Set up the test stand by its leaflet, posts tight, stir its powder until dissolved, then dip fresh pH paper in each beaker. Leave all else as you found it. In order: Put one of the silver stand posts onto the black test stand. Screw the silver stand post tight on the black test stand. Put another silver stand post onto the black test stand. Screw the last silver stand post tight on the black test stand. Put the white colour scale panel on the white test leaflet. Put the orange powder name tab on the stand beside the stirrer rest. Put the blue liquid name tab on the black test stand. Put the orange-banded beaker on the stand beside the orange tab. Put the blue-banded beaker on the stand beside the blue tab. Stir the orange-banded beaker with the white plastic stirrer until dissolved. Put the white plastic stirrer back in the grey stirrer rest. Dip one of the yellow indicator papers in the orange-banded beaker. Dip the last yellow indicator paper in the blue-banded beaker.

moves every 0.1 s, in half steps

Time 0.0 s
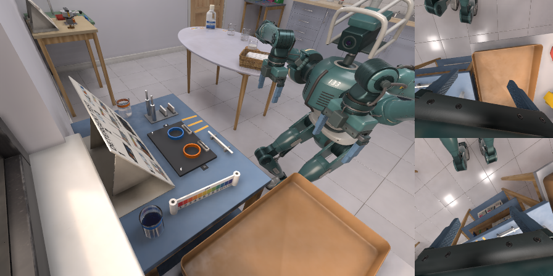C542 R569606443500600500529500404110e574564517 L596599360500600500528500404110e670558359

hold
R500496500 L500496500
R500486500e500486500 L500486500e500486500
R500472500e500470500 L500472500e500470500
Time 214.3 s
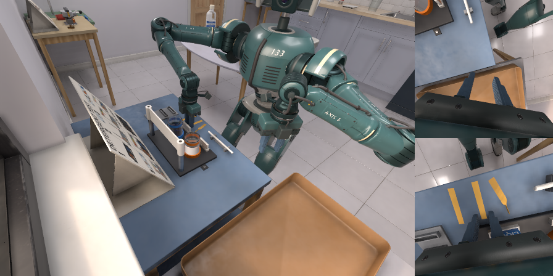C542 R489650439500600500559500419017e454566499 L556612367500600501599500513040e624580344

hold
hold
hold
hold
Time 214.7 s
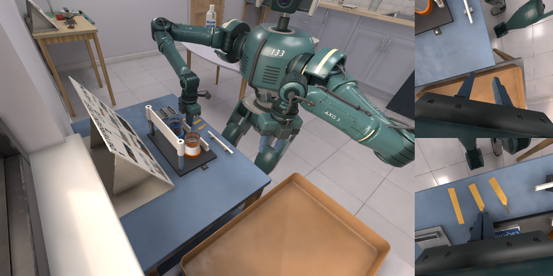C542 R489650439500600500559500419001e454566499 L556612367500600501599500513040e624580344

hold
hold
R500486500
R500466500
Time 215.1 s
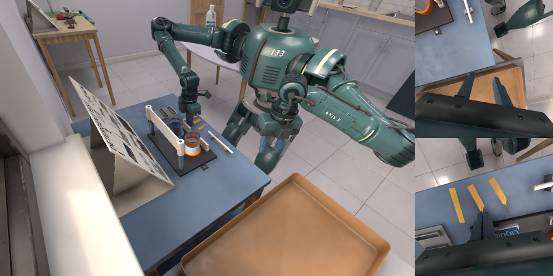C542 R489648439500600501559500419001e454565499 L556612366500600501599500513040e624580344

R497454497497502509500
R493452492492506521500
R491448484489510533500e509456474
R488444481487512540500
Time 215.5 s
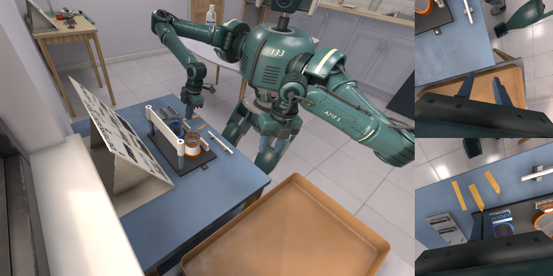C542 R487637437482598495554505416001e455558498 L556612367500600501599500513040e624580344

R487444477486512542500
R485442473483512541500
R483442472481510541500
R481444472481510541500
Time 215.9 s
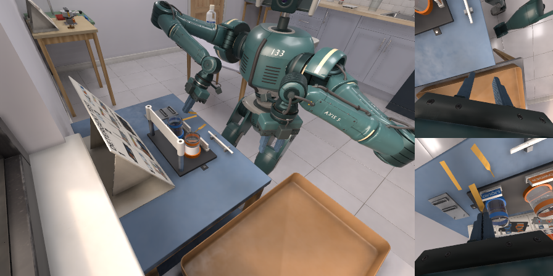C542 R484624431451586485544509411001e459549488 L556612367500600501599500513040e624580344

R480444470481510539500
R480444469481510539500
R475446466479510540500
R470450465479508540500
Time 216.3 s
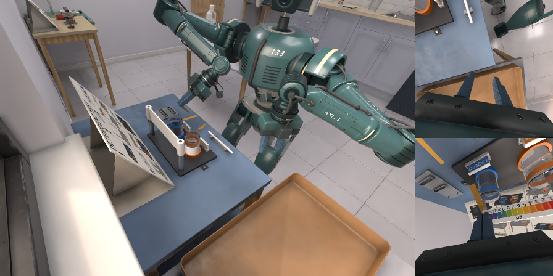C542 R479612424427565477535507406001e464542477 L556612367500600501599500513040e624580344

R469460468479508540500
R468468470478506538500e528486456
R476482478482504529500e530482461
R483490486487502521500e530478470
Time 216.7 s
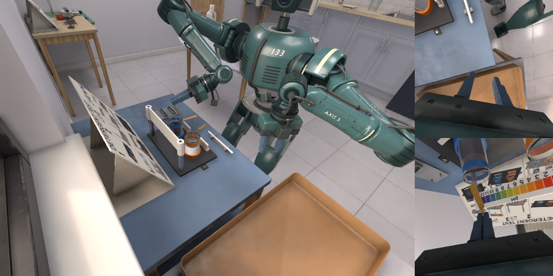C542 R473606418413541473530501405001e471539468 L556612367500600501599500513040e624580344

Re520486483
hold
hold
hold
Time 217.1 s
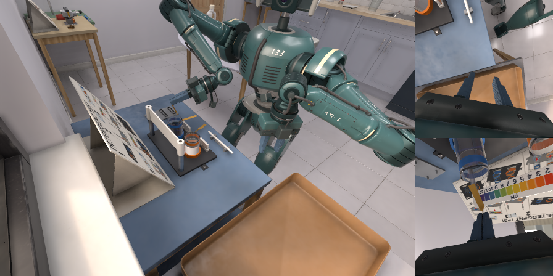C542 R472606418412538473530501405001e473537466 L556612367500600501599500513040e624580344

hold
hold
R501508498500502500500
R502520493
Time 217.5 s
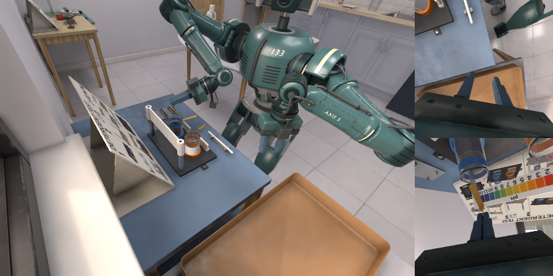C542 R472607417412538473529500404001e473537466 L556612367500600501599500513040e624580344

R501540496
R500556500
R500556500
R500548500
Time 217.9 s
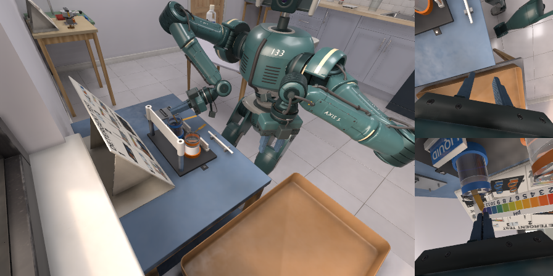C542 R472618417411538473529501404001e473545460 L556612367500600501599500513040e624580344

R500540500
R502530499
R500520500
R500512500
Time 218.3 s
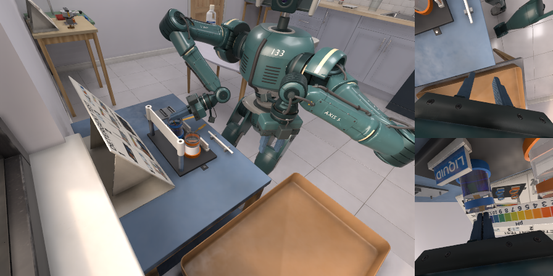C542 R472624417411538473529501404001e473550457 L556612367500600501599500513040e624580344

R500506500
hold
hold
hold
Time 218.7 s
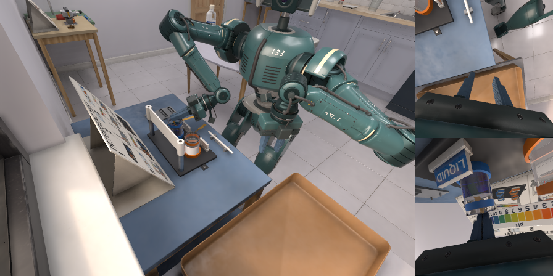C542 R472624417412538473529501404001e473550456 L556612367500600501599500513040e624580344

hold
hold
hold
hold
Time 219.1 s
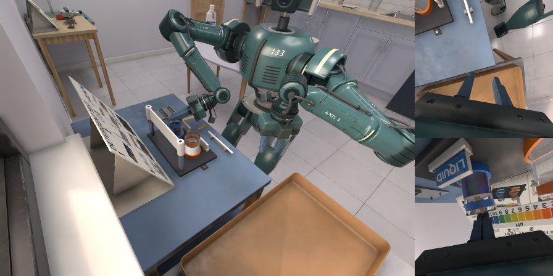C542 R472624417412538473529501404001e473550456 L556612367500600501599500513040e624580344

hold
R500488500
R500474500
R500456500
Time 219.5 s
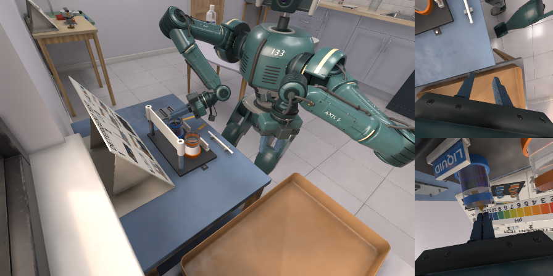C542 R472620417412538473529501404001e473548458 L556612367500600501599500513040e624580344

R500442500
R500436500
R501440504
R508466512505500490500
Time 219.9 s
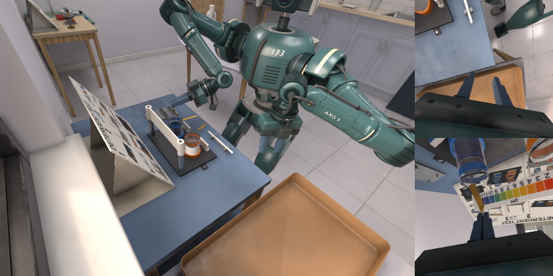C542 R473607417412539473529501404001e473539464 L556612367500600501599500513040e624580344

R513498521513498479500
R517526528520496469500
R520542531524496461500
R520548531524494457500
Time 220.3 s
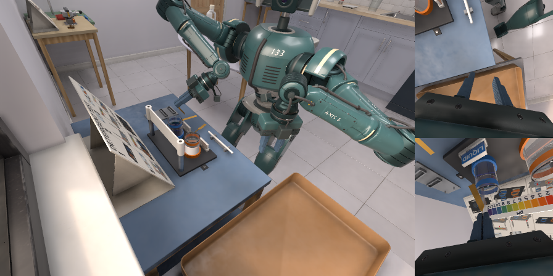C542 R477613424426564479533507406001e469538473 L556612367500600501599500513040e624580344

R520550531524492455500
R522550531524492455500
R523548528523492458500
R523548528520490456500
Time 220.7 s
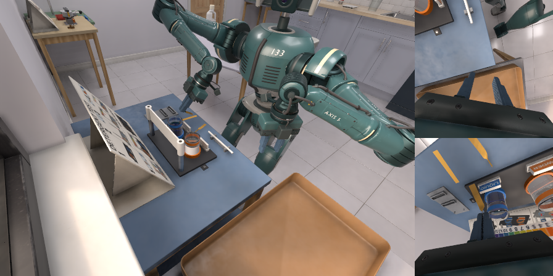C542 R482624430453587488542511410001e462543485 L556612367500600501599500513040e624580344

R521548529520490456500
R521548527519490454500
R523548526519488454500
R522546525518488455500
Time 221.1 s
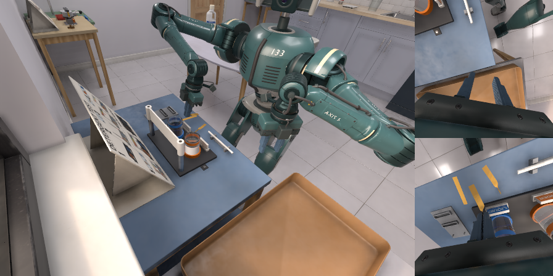C542 R487635436486599499553507416001e457552495 L556612367500600501599500513040e624580344

R519544521514490458500
R515540516510492465500
R510534512508494477500
R504532505505496488500e498514494
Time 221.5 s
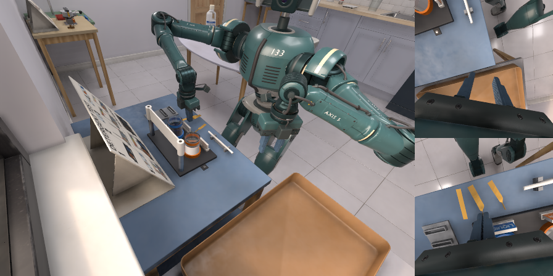C542 R490643440509599507559500419001e454560499 L556612367500600501599500513040e624580344

R501530502e500510487
R500526500
R500520500
R500514500
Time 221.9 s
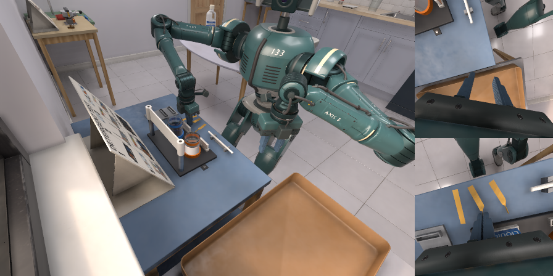C542 R490648440509599507559500419001e454562497 L556612367500600501599500513040e624580344

R500508500
hold
hold
hold
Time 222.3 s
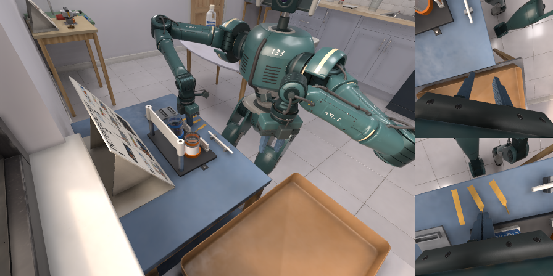C542 R490649440509599507559500419001e454563497 L556612367500600501599500513040e624580344

R500500500500500500521
hold
hold
hold
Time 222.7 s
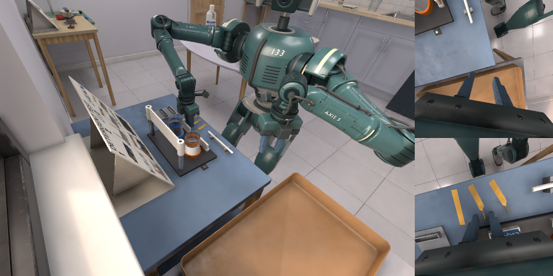C542 R490649440509599507559500419022e454563497 L556612367500600501599500513040e624580344

hold
hold
R500496500
R500488500
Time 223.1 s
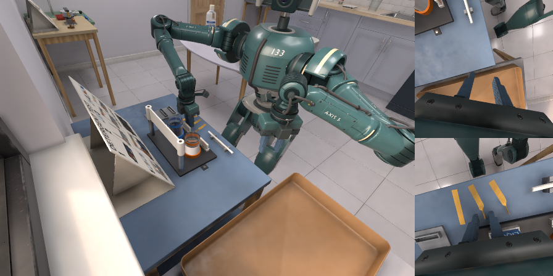C542 R490649440509599507559500419022e454563497 L556612367500600501599500513040e624580344

R500474500
R500462500
R500454508500500500537
R497450526
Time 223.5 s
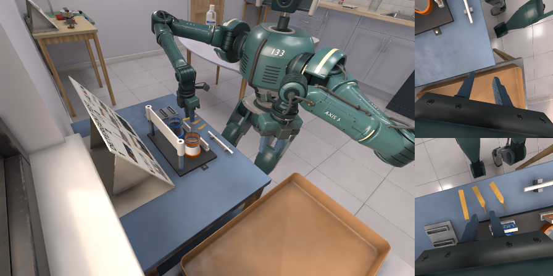C542 R490640441509599507559500419031e454559500 L556612366500600501599500513040e624580344

R496446541
R496442549
R494438550e512476567
R494438550e515478569
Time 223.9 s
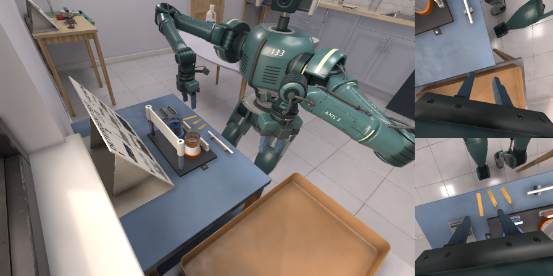C542 R488627452509599506559500419059e456555514 L556612367500600501599500513040e624580344

R494442550
R495448544
R495460533
R498472521
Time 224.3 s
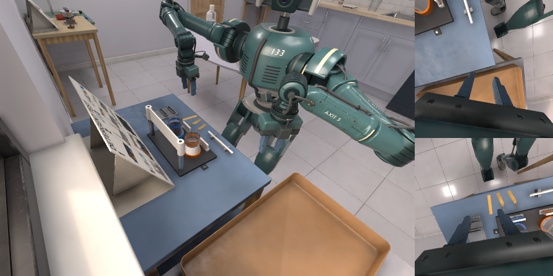C542 R488616460509599506559500419059e459553527 L556612367500600501599500513040e624580344

R500484513
hold
hold
hold
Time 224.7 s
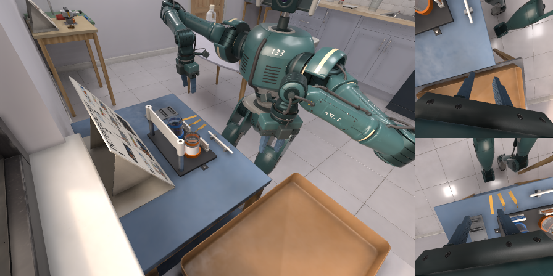C542 R487615461509599507559500419059e460553529 L556612367500600501599500513040e624580344

hold
hold
hold
hold
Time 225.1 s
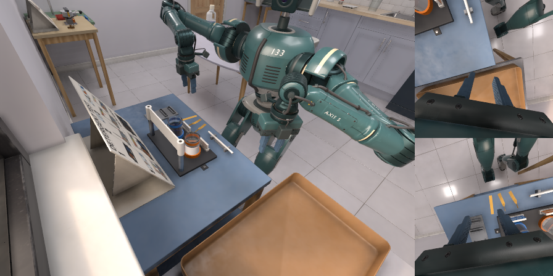C542 R487615461509599507559500419059e460553529 L556612367500600501599500513040e624580344

hold
hold
hold
hold
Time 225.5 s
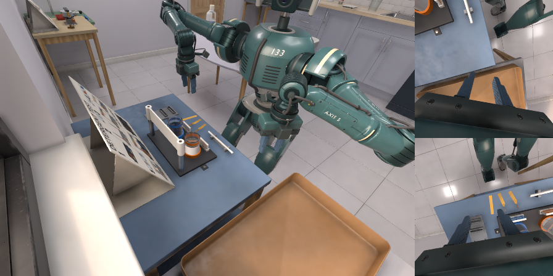C542 R487615461509599507559500419059e460553529 L556612367500600501599500513040e624580344

hold
hold
hold
hold
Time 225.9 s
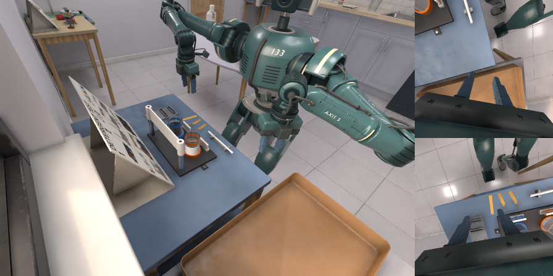C542 R487615461509599507559500419059e460553529 L556612367500600501599500513040e624580344

done
